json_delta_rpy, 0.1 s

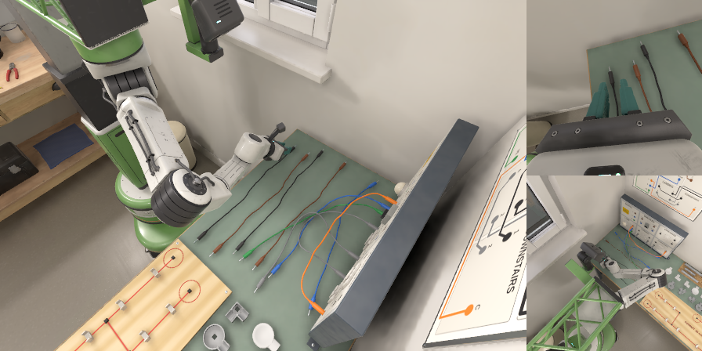R 608 330 928, 6 76 -64, 100 -8 1, 23. Base. Camera 994 -226 1691, -39 43 -81, 76 65 -2

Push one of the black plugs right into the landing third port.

{"arm": {"position": {"x": -1.3, "y": 2.3, "z": -5.4}, "rotation": {"roll": 0.0, "pitch": 0.0, "yaw": 0.6}}}
